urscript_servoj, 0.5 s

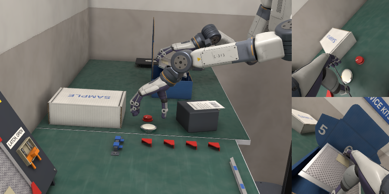R joints 10 14 -35 116 -17 -69 40, 531 -82 113, 34 1 -94, 94 2 34, 96, tips 16 -23 117, 21 119 117, 4 117 120, -12 118 115, -28 107 100. L joints 52 58 -71 80 67 -36 9, 616 371 62, 0 0 -100, -97 26 0, 79, tips 15 0 124, 21 -94 125, 4 -93 126, -12 -94 122, -27 -95 107. Torso joints 772. Camera 615 1524 520, 2 -94 -33, -100 -3 5
servoj([0.1660, 0.2489, -0.6163, 2.0191, -0.2937, -1.2079, 0.6901]) # right
rq_move(0) # right
set_thumb([0.016, -0.023, 0.117]) # right
set_index([0.021, 0.119, 0.117]) # right
set_middle([0.004, 0.117, 0.120]) # right
set_ring([-0.012, 0.118, 0.115]) # right
set_little([-0.028, 0.107, 0.100]) # right
servoj([0.9065, 1.0113, -1.2400, 1.3887, 1.1739, -0.6330, 0.1619]) # left
rq_move(46) # left
set_thumb([0.015, 0.000, 0.124]) # left
set_index([0.021, -0.094, 0.125]) # left
set_middle([0.004, -0.093, 0.126]) # left
set_ring([-0.012, -0.094, 0.122]) # left
set_little([-0.027, -0.095, 0.107]) # left
set_torso([0.772])

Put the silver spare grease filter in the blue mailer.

servoj([0.2137, 0.2225, -0.6152, 1.7766, -0.1420, -1.2010, 0.6678]) # right
set_thumb([0.013, -0.019, 0.118]) # right
set_index([0.021, 0.105, 0.123]) # right
set_middle([0.005, 0.109, 0.122]) # right
set_ring([-0.012, 0.115, 0.116]) # right
set_thumb([0.015, 0.001, 0.124]) # left
set_index([0.021, -0.093, 0.125]) # left
set_little([-0.028, -0.095, 0.107]) # left
